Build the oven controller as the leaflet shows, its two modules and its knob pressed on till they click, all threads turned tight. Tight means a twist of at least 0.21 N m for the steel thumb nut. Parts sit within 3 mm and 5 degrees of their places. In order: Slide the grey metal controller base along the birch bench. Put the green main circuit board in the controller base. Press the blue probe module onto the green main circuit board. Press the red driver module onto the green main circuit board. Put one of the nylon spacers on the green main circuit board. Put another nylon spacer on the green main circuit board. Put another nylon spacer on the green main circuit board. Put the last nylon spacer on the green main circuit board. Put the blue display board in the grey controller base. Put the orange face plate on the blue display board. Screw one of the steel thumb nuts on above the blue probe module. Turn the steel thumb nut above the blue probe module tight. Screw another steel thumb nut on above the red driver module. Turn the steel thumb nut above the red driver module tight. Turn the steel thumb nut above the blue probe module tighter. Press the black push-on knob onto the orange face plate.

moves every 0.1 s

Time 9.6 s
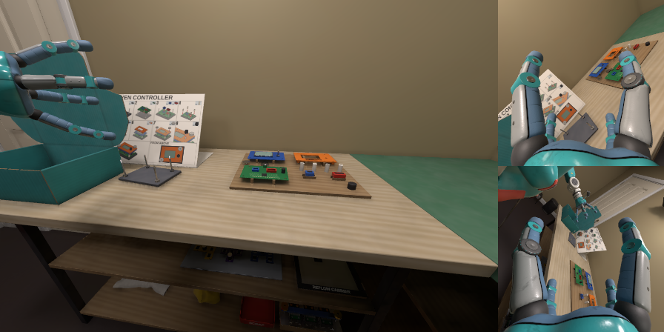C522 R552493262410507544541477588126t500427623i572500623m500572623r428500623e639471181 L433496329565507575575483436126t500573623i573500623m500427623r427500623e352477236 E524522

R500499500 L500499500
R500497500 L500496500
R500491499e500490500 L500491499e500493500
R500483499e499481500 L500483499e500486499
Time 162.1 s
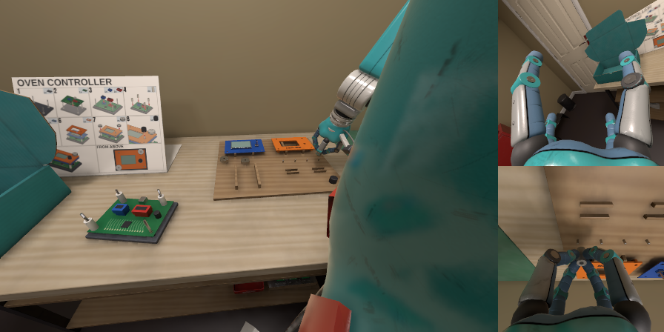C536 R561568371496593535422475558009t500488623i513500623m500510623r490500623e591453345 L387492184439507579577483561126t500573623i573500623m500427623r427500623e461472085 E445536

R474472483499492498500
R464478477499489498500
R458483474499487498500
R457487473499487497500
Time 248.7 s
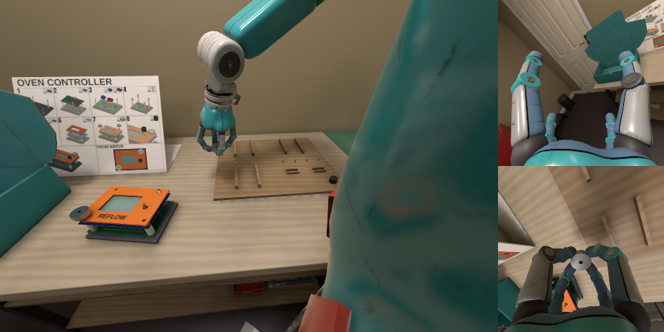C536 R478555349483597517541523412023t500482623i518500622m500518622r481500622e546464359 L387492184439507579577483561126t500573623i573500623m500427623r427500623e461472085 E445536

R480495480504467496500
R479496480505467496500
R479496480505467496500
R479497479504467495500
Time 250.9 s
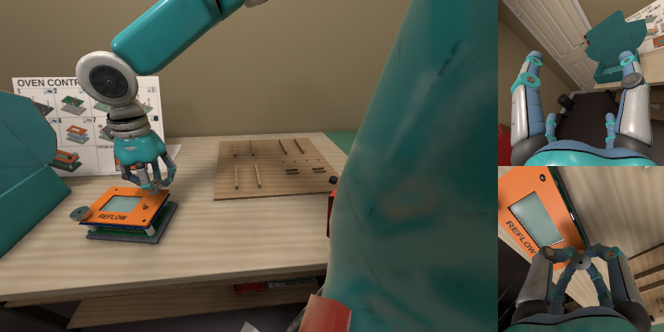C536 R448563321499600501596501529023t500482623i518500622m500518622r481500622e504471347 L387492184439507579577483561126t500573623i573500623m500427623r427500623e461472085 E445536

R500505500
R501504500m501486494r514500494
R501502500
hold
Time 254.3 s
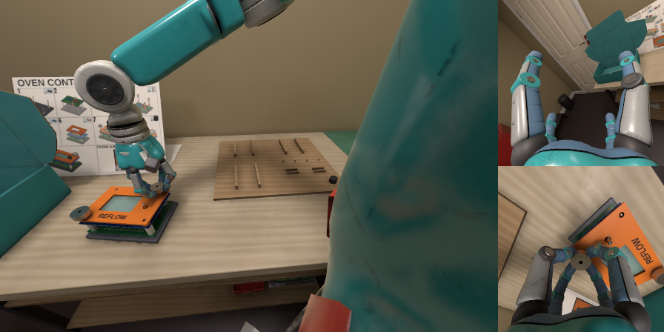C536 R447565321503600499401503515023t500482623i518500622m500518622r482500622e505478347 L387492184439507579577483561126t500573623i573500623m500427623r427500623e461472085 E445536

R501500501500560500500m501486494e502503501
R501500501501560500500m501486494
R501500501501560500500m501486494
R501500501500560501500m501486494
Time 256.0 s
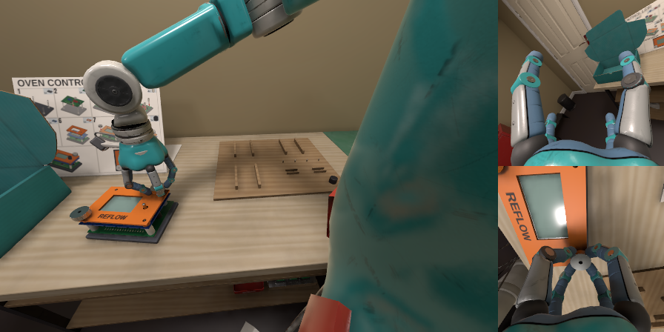C536 R448566321498600500579501562023t500482623i518500622m500518622r481500622e509482348 L387492184439507579577483561126t500573623i573500623m500427623r427500623e461472085 E445536

R501500500500491500500t500499500i501500500m500501500r499500500
R501500500500479500500t500498500i502500500m500502500r498500500
R500500500500466500500t500497500i503500500m500503500r497500500
R500500500500453499500t500496500i504500500m500504500r496500500
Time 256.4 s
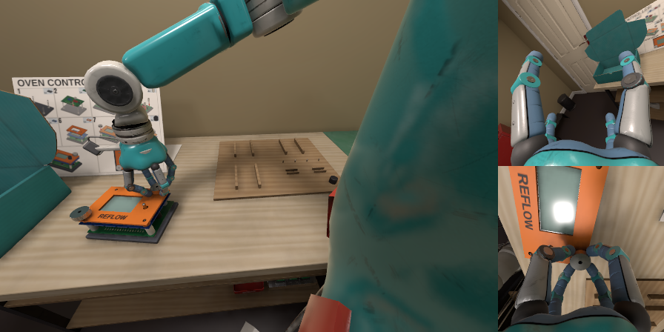C536 R448566321498600499557501582029t500478623i520500623m500521623r478500623e509481348 L387492184439507579577483561126t500573623i573500623m500427623r427500623e461472085 E445536

R500499499500445499500e497495499
R500498499499442500500i503500500m500503500
R500498499499440500500t500499500i502500500
R501499500500440499500t500499500i502500500m500502500r499500500e496496498
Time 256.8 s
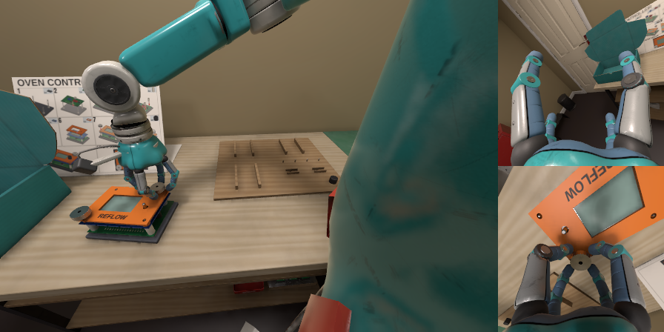C536 R448566321500600498477502597035t500476623i524500623m500524623r476500623e508480348 L387492184439507579577483561126t500573623i573500623m500427623r427500623e461472085 E445536

R500499500500441499500t500499500
R500498500500441500500
R500499499500441500500e496497498
R500499500500441500500
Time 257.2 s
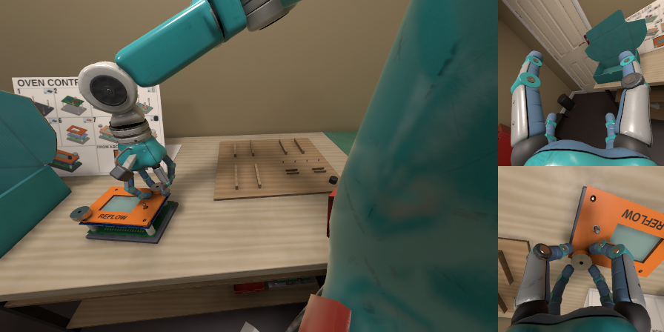C536 R448566321503600499410503544037t500475623i525500623m500525623r475500623e506479347 L387492184439507579577483561126t500573623i573500623m500427623r427500623e461472085 E445536

R500498500499441499500
R501499499500440499500e496497498
R500499499500441500500
R500499499500441500500
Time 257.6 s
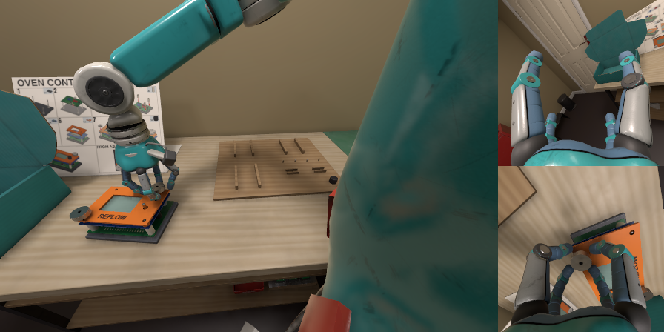C536 R448566321503600501409504459037t500475623i525500623m500525623r475500623e504478346 L387492184439507579577483561126t500573623i573500623m500427623r427500623e461472085 E445536

R500498500500441499500e498497499
R501498500500441499500
R501499500499441499500e499495500
R501499500500441499500
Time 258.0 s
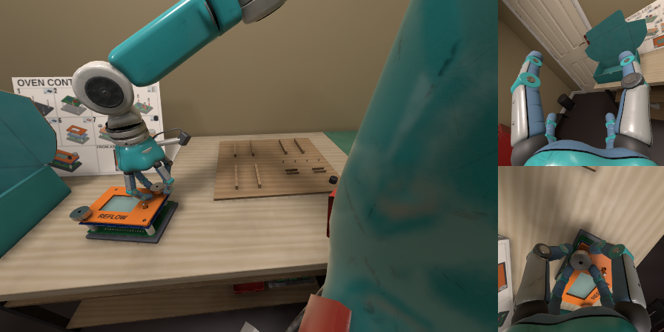C536 R448566321503600503474503404037t500475623i525500623m500525623r475500623e504476346 L387492184439507579577483561126t500573623i573500623m500427623r427500623e461472085 E445536

R500498500500441500500
R501499499499441500500
R501500500499441499500e499496500
R501499500500440500500
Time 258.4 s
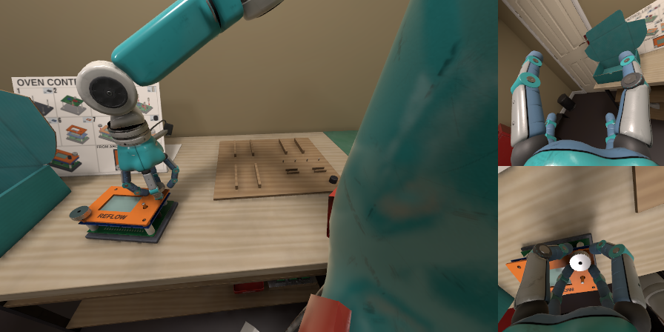C536 R448566321501600503558502418037t500475623i525500623m500525623r475500623e504474346 L387491184439507579577483561126t500573623i573500623m500427623r427500623e461472084 E445536

R500498499500442500500
R501499500500447500500
R500499500500455500500e500497500
R500499500500474500500
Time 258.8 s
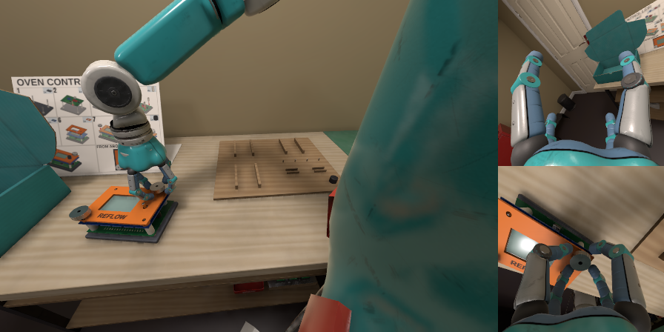C536 R448566321498600502598502482037t500475623i525500623m500525623r475500623e504474346 L387492184439507579577483561126t500573623i573500623m500427623r427500623e461472085 E445536

R500498500500490500500
hold
hold
Rt500504500i497500500m500497500r503500500
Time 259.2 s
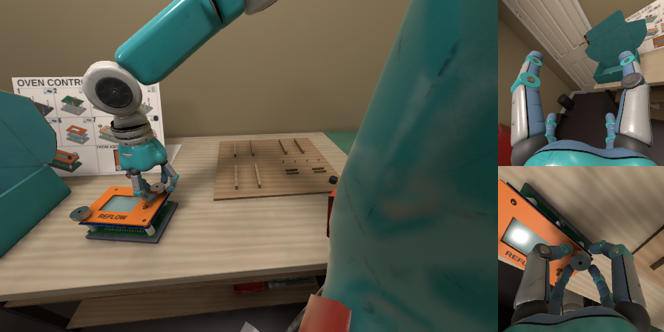C536 R448566321498600502600502491037t500475623i525500623m500525623r475500623e504473346 L387492184439507579577483561126t500573623i573500623m500427623r427500623e461472085 E445536

Rt500505500i496500500m500496500r504500500
Rt500505500
Rt500504500i496500500m500496500r504500500
Rt500501500i499500500m500499500r501500500
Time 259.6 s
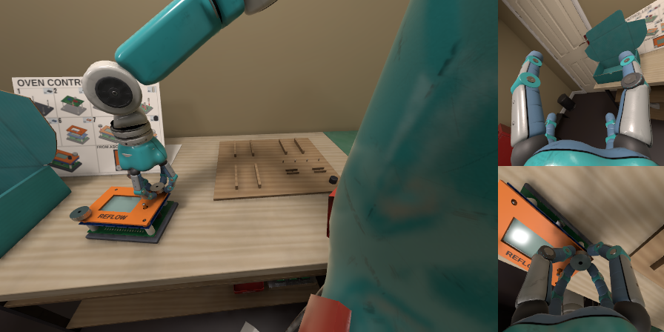C536 R448566321498600502600502491028t500480623i521500623m500521623r479500623e504473346 L387492184439507579577483561126t500573623i573500623m500427623r427500623e461472085 E445536

Rt500505498i493500498m500494498r506500498
Rt500508496i488500495m500489495r512500495
Rt500506497i493500497m500493497r508500497
R501499499500502500500t500506497i493500497m500493497r508500496
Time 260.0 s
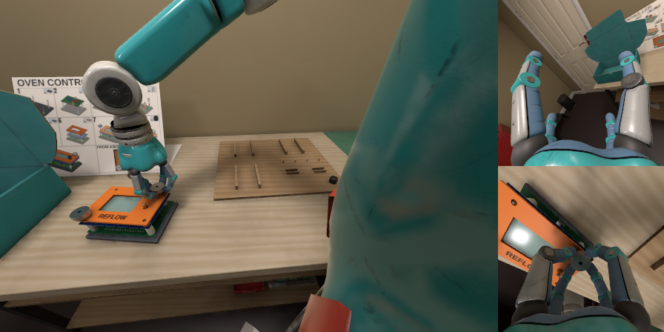C536 R448566321498600502600502490024t500482622i518500622m500519622r481500622e504473346 L387492184439507579577483561126t500573623i573500623m500427623r427500623e461472085 E445536

R501499499500512500500t500506497m500492497r509500496
R500498499500524500500
R500498500500538500500
R500499500500550500500e499501499
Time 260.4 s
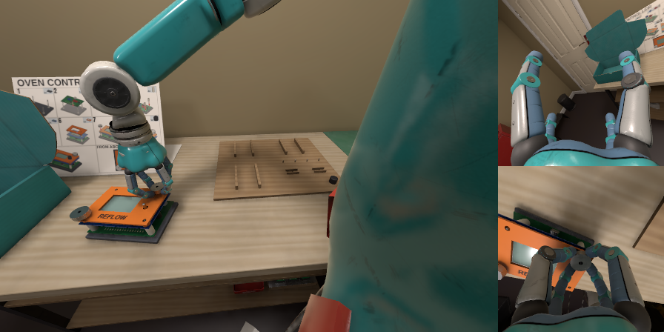C536 R448566321499600503586502449024t500482622i518500622m500519622r481500622e504474346 L387492184439507579577483561126t500573623i573500623m500427623r427500623e461472085 E445536

R500498499501555501500
R500498499501556501500
R500499500500556501500
R500498500500556500500e499502499
